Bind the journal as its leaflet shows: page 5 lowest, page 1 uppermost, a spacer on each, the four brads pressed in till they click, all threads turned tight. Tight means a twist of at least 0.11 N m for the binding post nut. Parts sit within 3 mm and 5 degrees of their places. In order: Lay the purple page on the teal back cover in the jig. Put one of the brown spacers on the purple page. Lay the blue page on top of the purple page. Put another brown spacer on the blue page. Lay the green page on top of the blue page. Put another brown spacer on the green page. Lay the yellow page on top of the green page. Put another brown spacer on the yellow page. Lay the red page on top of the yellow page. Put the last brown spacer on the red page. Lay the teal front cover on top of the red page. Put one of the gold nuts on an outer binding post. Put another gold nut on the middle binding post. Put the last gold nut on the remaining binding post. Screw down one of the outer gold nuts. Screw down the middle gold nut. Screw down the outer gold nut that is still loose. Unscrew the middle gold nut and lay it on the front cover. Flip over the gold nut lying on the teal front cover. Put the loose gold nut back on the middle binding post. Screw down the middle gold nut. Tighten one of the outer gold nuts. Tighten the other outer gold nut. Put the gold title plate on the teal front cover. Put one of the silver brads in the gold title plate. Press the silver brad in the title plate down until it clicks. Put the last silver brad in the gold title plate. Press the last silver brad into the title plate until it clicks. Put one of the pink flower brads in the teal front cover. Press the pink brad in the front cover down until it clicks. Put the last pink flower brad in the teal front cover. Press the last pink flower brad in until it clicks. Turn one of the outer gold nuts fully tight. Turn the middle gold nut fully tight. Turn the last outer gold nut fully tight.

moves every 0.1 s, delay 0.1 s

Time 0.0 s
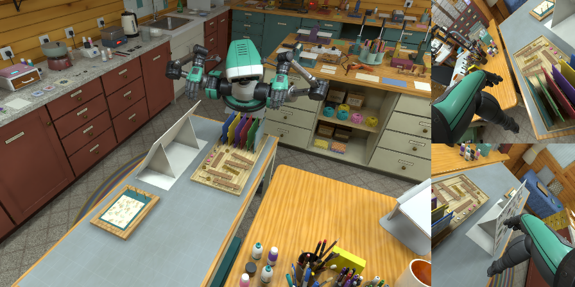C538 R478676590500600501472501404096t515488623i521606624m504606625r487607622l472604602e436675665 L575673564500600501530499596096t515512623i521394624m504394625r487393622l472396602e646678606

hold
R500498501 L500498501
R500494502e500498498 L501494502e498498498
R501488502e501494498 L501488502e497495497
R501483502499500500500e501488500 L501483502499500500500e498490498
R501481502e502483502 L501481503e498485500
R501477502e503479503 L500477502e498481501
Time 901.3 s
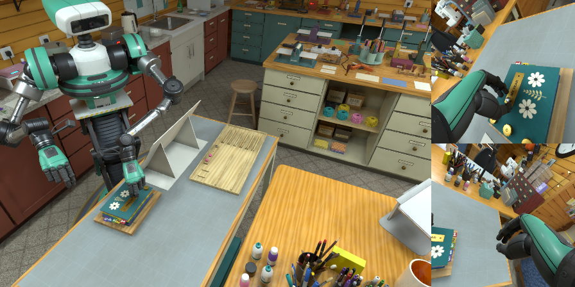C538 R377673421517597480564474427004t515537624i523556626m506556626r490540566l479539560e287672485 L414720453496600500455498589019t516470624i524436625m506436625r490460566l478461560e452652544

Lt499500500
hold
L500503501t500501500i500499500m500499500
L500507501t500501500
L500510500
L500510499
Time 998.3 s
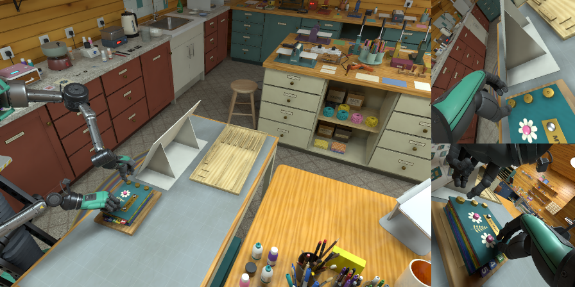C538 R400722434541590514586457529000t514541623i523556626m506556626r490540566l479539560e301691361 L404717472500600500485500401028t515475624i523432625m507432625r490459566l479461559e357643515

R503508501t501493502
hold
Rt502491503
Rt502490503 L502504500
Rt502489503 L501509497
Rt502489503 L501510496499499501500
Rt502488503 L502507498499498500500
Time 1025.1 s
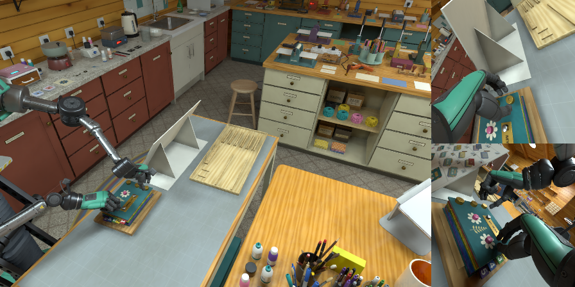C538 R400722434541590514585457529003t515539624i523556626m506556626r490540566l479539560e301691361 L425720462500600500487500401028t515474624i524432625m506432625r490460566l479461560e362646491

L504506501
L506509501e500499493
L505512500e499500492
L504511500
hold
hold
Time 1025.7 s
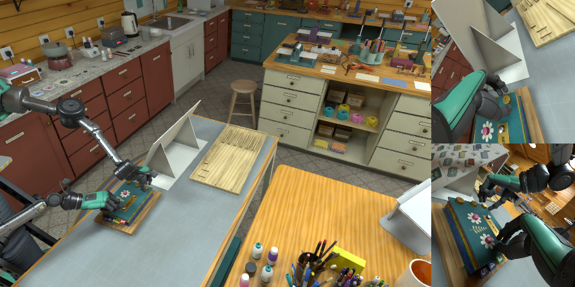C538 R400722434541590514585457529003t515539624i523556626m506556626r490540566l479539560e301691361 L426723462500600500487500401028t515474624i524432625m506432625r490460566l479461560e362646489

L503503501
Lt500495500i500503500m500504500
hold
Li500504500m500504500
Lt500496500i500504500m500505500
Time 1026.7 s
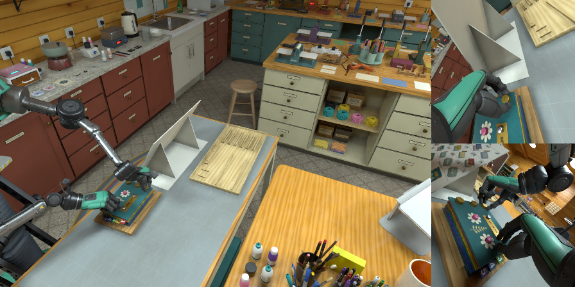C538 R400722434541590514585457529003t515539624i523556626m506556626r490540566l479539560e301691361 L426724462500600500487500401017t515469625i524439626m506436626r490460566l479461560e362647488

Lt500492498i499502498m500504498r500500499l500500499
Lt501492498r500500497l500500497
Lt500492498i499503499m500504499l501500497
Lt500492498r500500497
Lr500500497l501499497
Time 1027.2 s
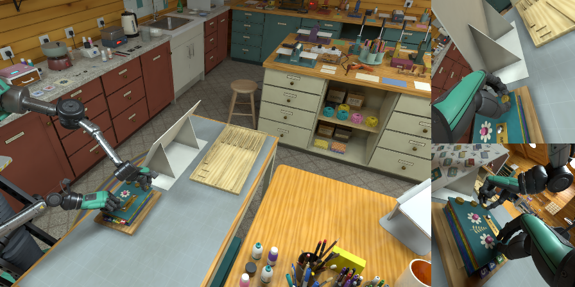C538 R400722434541590514585457529003t515539624i523556626m506556626r490540566l479539560e301691361 L426724462500600500487500401014t515468624i524440625m506437625r490460563l479461557e362647488

Lt500491498r500500497
Lm500505498r500500497l500500498
Lr500500497l500500498
Lt500489497i499505499m499506498l500500498
L501505502500502500500t501483494i499508498m499509496r500499498l500499498
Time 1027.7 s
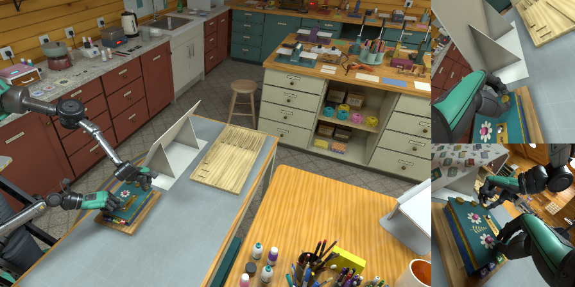C538 R400722434541590514585457528002t515539624i523556626m506556626r490540566l479539560e301691361 L426724462500600500487500401014t515467624i524440625m507437625r490460560l479460554e362647488

L501508502500505500500t501481493i499508497m499510496
L501508502500514501500t501480493i499508497l500499499
L501507502500523501500t501478492i498508497m500510496r499499499l500499499
L501506502500528501500t499479492
L502506503500529501500r500499499
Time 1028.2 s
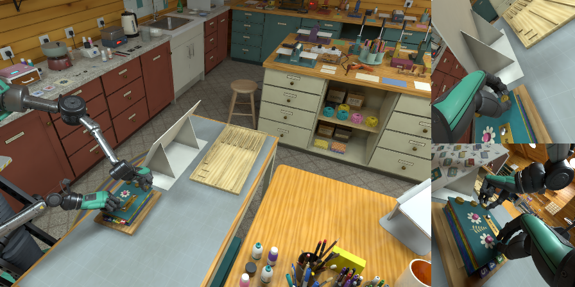C538 R400722434541590514585457528002t515539624i523556626m506556626r490540566l479539560e301691361 L425724462500600500470500405011t518466624i524441625m506439624r490459557l478459551e362646494

L502506502500529501500e499490525
L502506502500529500500t494480492i499508497r500498499e498489524
L501506503500529500500t493481493m500511496e497490524
L501505504500529501500t492483493i500505498m500511495
Rt498484504 L501505504501529501500t490484493i500503499m500512495
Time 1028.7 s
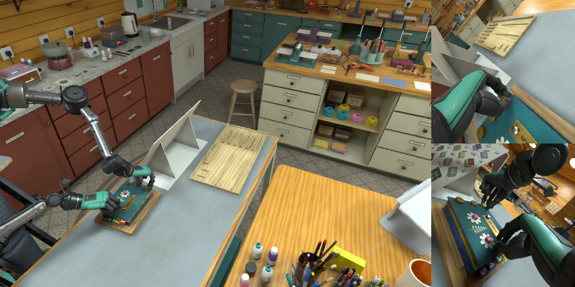C538 R400722434541590514585457528002t516539624i523556626m506556626r490540566l479539560e301691361 L426725462501600499425500434005t522462623i523445623m506438625r490457556l478459551e360642507

L501505505501529501500t496483493i499504499m499510496
Rt498484503 L500505505501529501500
L500505506500527501500e494491519
Rt498483502 L500505505500518500500i499506498m500509497
Li499507498
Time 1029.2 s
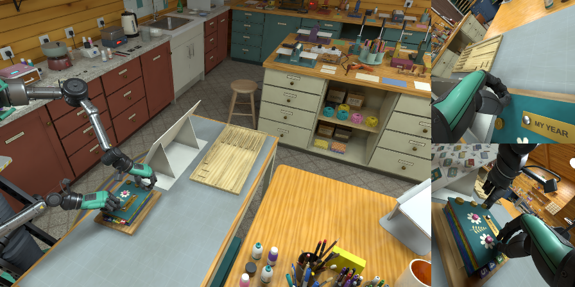C538 R400722434541590514585457528002t515539625i523556626m506556626r490540566l479539560e301691361 L426725462500600499403500475000t525454620i523444624m505442624r490457556l478459551e357639517

hold
Lt493489495i499508497m500508496
hold
L499504505t493491497i499506498m500507497
L499501504500498501500t491502500i499499500m500500499r500502503l500501501
L499499504500487501500t490515503i500491501m500493501r500501505l501502505
L499500503500471501500t490520503i500489501m500491501r500502506l501502508
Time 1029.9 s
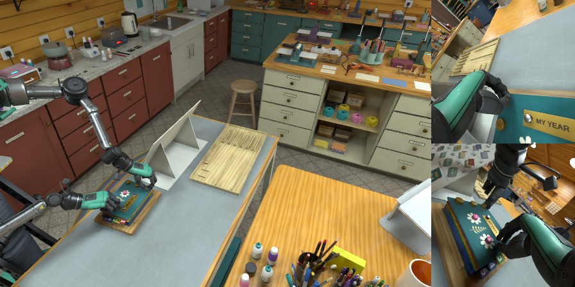C538 R400722434541590514586457528003t515539624i523556626m506556626r490540566l479539560e301691361 L426725462501600499403501477000t525454621i523443624m506442624r490458557l478459551e356638519

L500502503500458501500t490521504i501491501m500491501e511508468
L500505502500453501500t490518502m500496500r500500502
L502502500500452500500t495508501m500499500r500500502
L501503500500452501500t500499500r500500502l500500501
L501503500500460501500t502491500i500505500m500505500r500501503e504509460
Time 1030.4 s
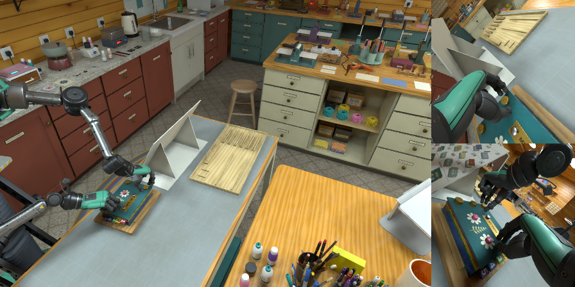C538 R400722434541590514585457529002t515539624i523556626m506556626r490540566l479539560e301691361 L425724463500600500443500418032t513479625i524432625m506432625r490459564l479461559e360643506

Rt499483502 L501505500500476501500r500500502
L502505500500490500500t501493500i500506500m500505500
Lt501495500i500506500m500499500
L502504501500505500500t501495500i500506500m500499500
L502504501501515500500t501494500i500501500
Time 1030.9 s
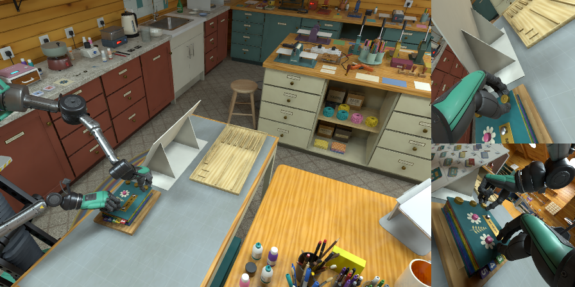C538 R400722434541590514586457529003t515538623i523556626m506556626r490540566l479539560e301691361 L425724462500600499470499404017t514469625i524439626m506435626r490460566l479461560e362646495

L503504501501523500500t500494500
Rt499485504 L503504501500526501500t500494498i499504499m500503499
L503504502500526501500t500487495i498509497m499508497r500500498l500500498
L502504503500526500500t501480492i498512496m499511496r500500497e498489522
L502504502501526500500t501478491m500511495l501500497
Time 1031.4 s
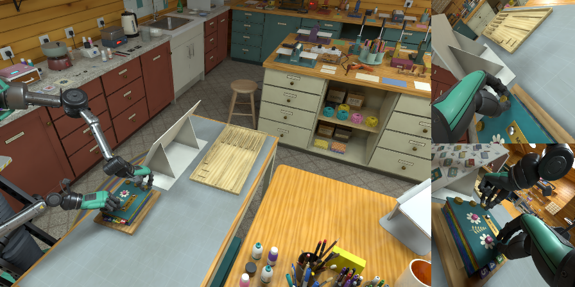C538 R400722434541590514585457528003t515539624i523556626m506556626r490540566l479539560e301691361 L425724462500600500437500422010t516465624i523445625m506436625r490460565l479461559e361644504

L503503502501526500500m500511495r500500497
L503503503501526500500t499480492i499504498m500512495r500500497l501499497
L503503504500526500500t498481492i500501500r500500497
L503503504500526501500i500499500r500500497l500500498
Rt497483503 L503503504500526501500t496482492r500500497l500500498e495491517
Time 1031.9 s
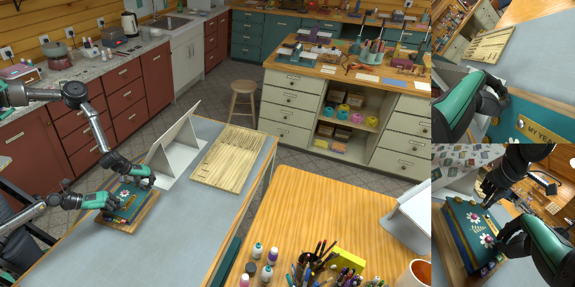C538 R400722434541590514585457528001t516540624i523556626m506556626r490540566l479539560e301691361 L425725462500600500410500456002t518461623i523450623m506437624r490460560l479460555e358640514

L503502504500521500500t495485494i499504499m499510496l500500498
Lt499485494i499506498m499508497r500499498l500499498
L501503503500504500500
Rt496482503 Lt499487494i498509496m500505498l500499499
Lm500505498r499499499l500499499
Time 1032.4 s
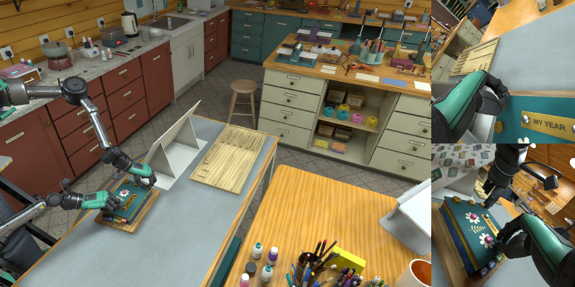C538 R400722434541590514585457528002t517540624i523556626m506556626r490540566l479539560e301691361 L425725462500600499402500478000t518455621i524447624m506443623r491459557l479459552e356638519

Rt495482503
Rt495482502 Li498509497r499499499
Lt500487495r500498499
Rt495482502
Rt494482503 Lt500487495i498511496m500504499
Lt500487494
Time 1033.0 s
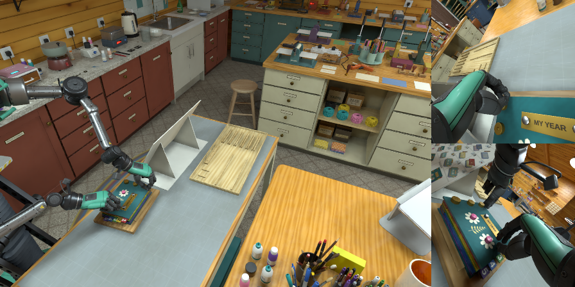C538 R400722434541590514586457528002t516539623i523556626m506556626r490540566l479539560e301691361 L425725462500600499402500478000t517454621i524446625m506445622r490457556l478458551e356638519

Lm500504499
Lt500486494i497511496
L501502503t500488495i497509496m500502499
L499500505500498500500t499500499i499501499m500496501r500502504l500500502
Rt495484503 L498498506500489500500t498514502i500491500m500489502r500504505l501503505
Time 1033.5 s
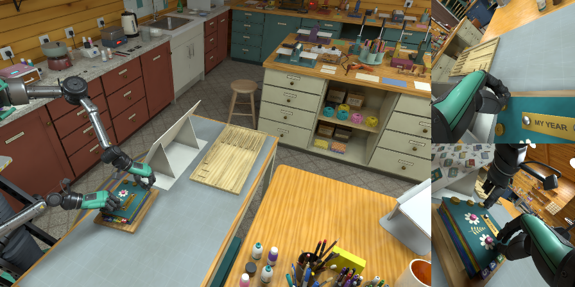C538 R400722434541590514585457528003t515538623i523556626m506556626r490540566l479539560e301691361 L425725462500600499402500478000t517453622i525447625m506446622r490457556l478458551e356638520

L499499505500472501500t497520503i500487500m500487503r500502509l501502507
Rt496484503 L500501502500459501500t495522503r500501506e511507470
L500504501500453501500t495520502i499493500r500500504l500500503
L501503500500452500500t496513500r500500502l500500502
L501502499500452500500t499501500e509512455
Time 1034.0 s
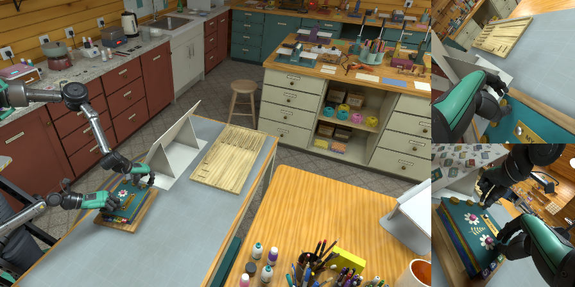C538 R400722434541590514585457529003t514538624i523556626m506556626r490540566l479539560e301691361 L424724464500600499430500429029t515477624i524433625m506433626r490460565l479461559e359641511

L501503499500460500500t501492500i500504500m500505500
Rt497485504 L502504499500476500500t501493500
L501505500500489501500t501494500i500504500m500503500
Rt498485503 Lt500496500i500505500m500500499
L502504500500504501500t500496500
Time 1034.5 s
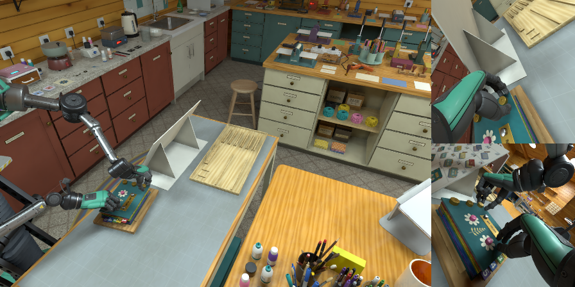C538 R400722434541590514585457529003t513539625i523556626m506556626r490540566l479539560e301691361 L424724464500600500470500404021t515472624i524437625m506434626r490460566l479461560e361645497

Rt499485502 L503503500500514500500t500496500i500505500
L504502500500522500500t500496500i500505500
Rt500485503 L503502501500525500500t500496500i500505500
L503502501500525500500t500496500i500505500e498489520
L503503501500525500500t500498500i500505500
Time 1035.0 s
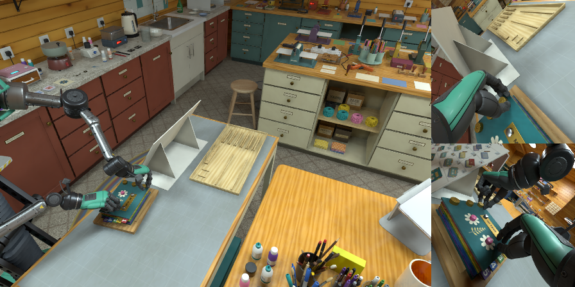C538 R400722434541590514585457529002t514539624i523556626m506556626r490540566l479539560e301691361 L424724464500600500444500417012t515466624i524445625m506435625r490460566l479461560e361644503

L503503501500525500500t500497499i499501499m500501499
Rt500484503 L503503502500525501500t500491497i499503498m500505499r500500498l500500498
Rt500484502 L503503502500525501500t501484494i498505497m500508497r500500497l500500497
L503502503500525500500t501479492i498508497m500509497r500500497l501500497
L503503503500525500500m500507497r500500497l501499497e496490516
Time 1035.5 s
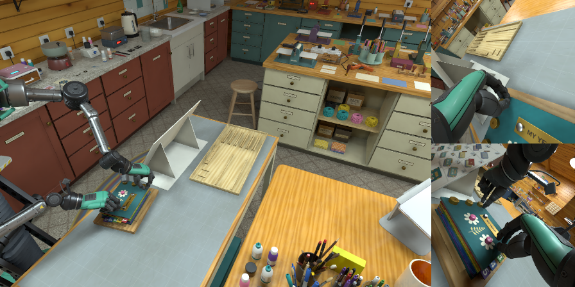C538 R400722434541590514586457529002t515539624i523556626m506556626r490540566l479539560e301691361 L424724463500600500414499448000t517459622i523449624m506441623r490460564l479461557e358640513

L502503503500525500500t500485494i498509497r500500497
L502503503501521500500m500503499r500500497l500500498
L502503503500512500500t500487494i498511495m500502499r500500497l500500498
Lt500486494i498512495m500502500l500500498
Lt498506503i501501500m500495504r500500504l500501504
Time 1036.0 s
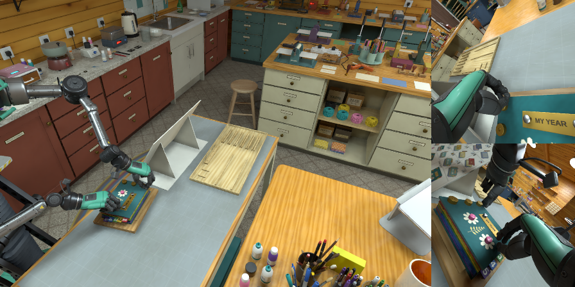C538 R400722434541590514586457528002t516539623i523556626m506556626r490540566l479539560e301691361 L424724463500600500402500479000t517455622i523448625m506446621r490460559l479460554e356637521

Rt498483504 Lt498503503i500502500m500498504r500500507l500501506
Lt498502502i499502500m500500503
Lt498500501m500504501
Rt498483503 Lm500505500
Lt499498499i499504499m500502499
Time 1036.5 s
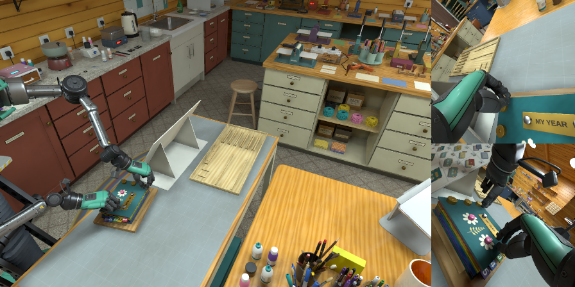C538 R400722434541590514585457528002t516539624i523556626m506556626r490540566l479539560e301691361 L424724463500600499402500479000t517457624i524447626m506446626r490460566l479461559e355637521

Rt497483503 Lt500488495i498508497m500504497r500500498l500500498
Lt500482493i497511496m499507496r500500497l501500497
Lt499491497i498506498m500502499
L502502502t499497499i499504498m500499500r500500498
L499500504500498500500t499503500i500499500m500495501r499500500
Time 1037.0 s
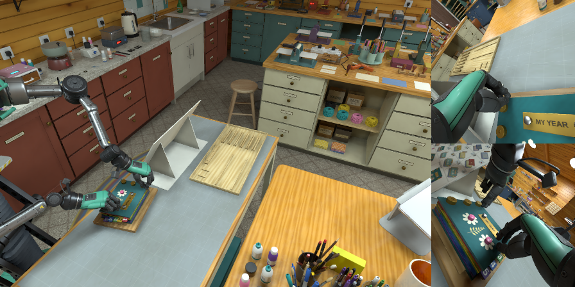C538 R400722434541590514585457528002t516539624i523556626m506556626r490540566l479539560e301691361 L424725464500600500402500478000t516455624i524448626m506448624r490460563l479461557e355637521

L496499506500493500500t499513500i501490500m500489501r500500502l500500502
Rt497483502 L496499505500478501500t498519501i500485500m500486501r500500502
Rt496483502 L498501503500463501500t496520501r500500502e511506474
L500503501500454501500t495518501i499493499l500500502
L502503499500452500500t497511500r500500501l500500501
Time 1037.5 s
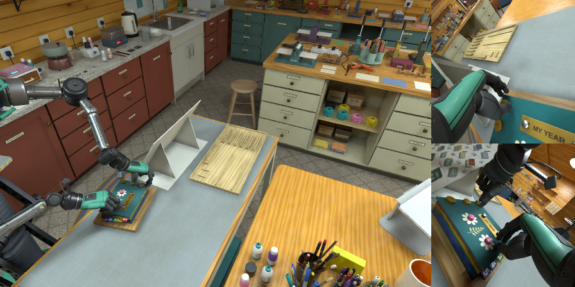C538 R400722434541590514585457529003t516539624i523556626m506556626r490540566l479539560e301691361 L422723466500600500416500446025t516473624i524433626m506433625r490460565l479461559e357638518

L501503499500452500500t499501500e511512457
L501503499500455500500t501493500i500504500m500504500
L501503499500470500500t501493500m500505500
Rt497484503 L501504500500485501500t501495500i500504500m500505500
L502504500t500496500i500505500m500501499
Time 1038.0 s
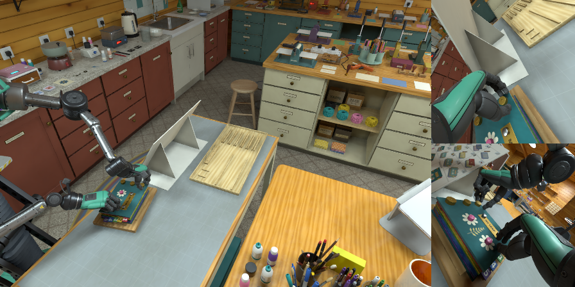C538 R400722434541590514586457528003t515538624i523556626m506556626r490540566l479539560e301691361 L422724465500600500467500406023t515473624i524435625m506434626r490460566l479461559e361644501

L502504500500501501500
L502503499500511500500t500497500i500505500
L503503500500520500500t500497500i500505500m500501500
Rt499485504 L503502501500525500500t500496500i500505500
L503502501500525500500i500505500
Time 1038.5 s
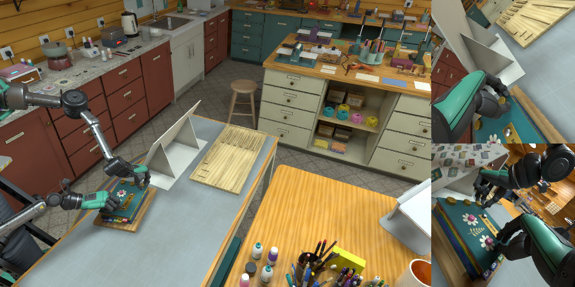C538 R400722434541590514586457529003t514538624i523556626m506556626r490540566l479539560e301691361 L422724465500600500454500411014t515468624i524443625m506435625r490460566l479461559e361644503

L503502501500525500500t500496500i500505500e497489519
L503503501500525500500t500499499i500501499m500502499
Rt500485502 L503503502500525501500t501492497i499503498m500505498r500499498l500500499
L503503502500525501500t501484494i498506497m499508497r500500497l500500497
L503502502500525500500t501479492i498508496m499509496r500500497l501500497
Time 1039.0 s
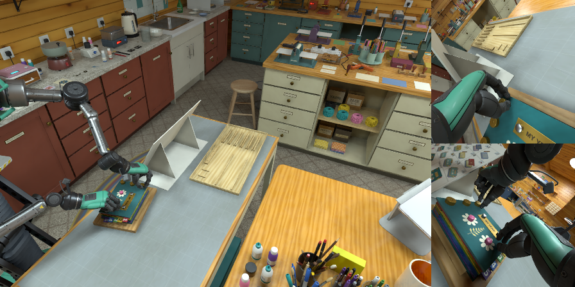C538 R400722434541590514586457529002t515539624i523556626m506556626r490540566l479539560e301691361 L422724465500600500421500439005t517464623i523449624m506438624r490460565l479461559e358640513

L502503503500525500500i498507497r500500497
Rt499484503 L502504503500525500500m500504499r500500497l501499498e494491517
L502504503500523501500t499492497i499507498m500501501r500500497l500500498
L502504503500514501500t499497499i499506498m500498502r500500497l500500498
Lt499495499i499507498m500499501r500499498l500499498
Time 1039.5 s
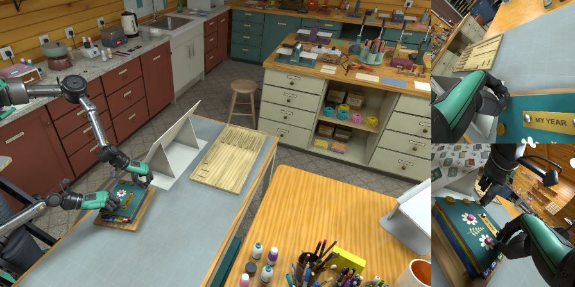C538 R400722434541590514585457528002t515539624i523556626m506556626r490540566l479539560e301691361 L422724464500600500404500474000t517455621i523447625m506446622r490460561l479460555e355637522

L503504503500501500500t499493498i498508497m500501500
Lt498506503i500501501m501498503r500500507l500501506
Rt498483503 Lt498502503i500502501m501500503
L502501503m501501502
L502497503t498499501m500505500
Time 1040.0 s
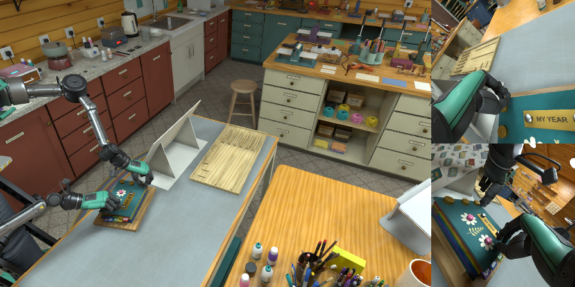C538 R400722434541590514585457529002t516539624i523556626m506556626r490540566l479539560e301691361 L422724465500600500402500479000t517458624i524447626m506444626r491460565l479461559e354637523

L502495502t498498499i499503499m500502499
Rt497483503 Lt499493497i499504498m499503498r499500498l500499498
Lt499494498m500501499r500500497l501500497
Lt500495499i499502499r500500497l501500497
R502502501500500500500 Lr500500497l500500498
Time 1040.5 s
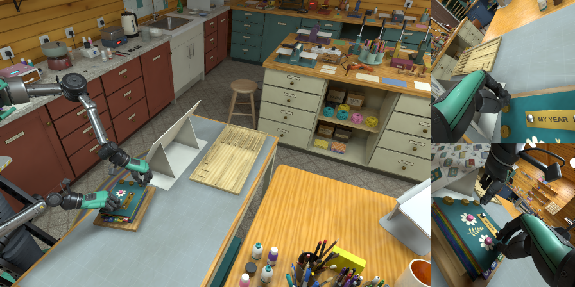C538 R400722434541590514585457529002t516539624i523556626m506556626r490540566l479539560e301691361 L422722465500600500402500479000t515458624i524451625m506448624r490460564l479461558e354636524

Lr500499498
Lt500496498i500501499l500499499
Rt498489502 Li500500499
Rt498490501
Rt498492501 L501500500
